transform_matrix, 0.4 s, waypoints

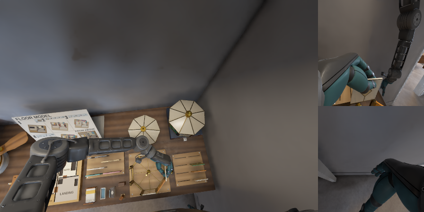R -157 -222 627, 22 31 -93, -50 -78 -38, 96, tips 15 -12 123, 21 106 124, 4 106 125, -13 107 122. L 124 -33 959, -78 -8 -62, 3 99 -16, 0, tips 16 -40 124, 22 -53 126, 5 -53 125, -12 -52 122. Base. Head -7 69. Camera 216 -7 1740, 36 -4 -93, -12 -99 0
right matrix: 0.839 -0.496 0.222 -0.157 -0.543 -0.782 0.306 -0.222 0.022 -0.377 -0.926 0.627; gripper: 0.096; thumb: 0.015 -0.012 0.123; index: 0.021 0.106 0.124; middle: 0.004 0.106 0.125; ring: -0.013 0.107 0.122
left matrix: -0.621 0.028 -0.783 0.124 0.141 0.987 -0.076 -0.033 0.771 -0.158 -0.617 0.959; gripper: 0.000; thumb: 0.016 -0.040 0.124; index: 0.022 -0.053 0.126; middle: 0.005 -0.053 0.125; ring: -0.012 -0.052 0.122
base: 0.000 0.000 0.000
head: -0.118 1.200

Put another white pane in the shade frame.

left matrix: -0.660 -0.015 -0.751 0.123 0.090 0.991 -0.098 -0.032 0.745 -0.132 -0.653 0.951; thumb: 0.018 -0.073 0.106; index: 0.018 -0.029 0.113; middle: 0.005 -0.045 0.121; ring: -0.012 -0.047 0.119
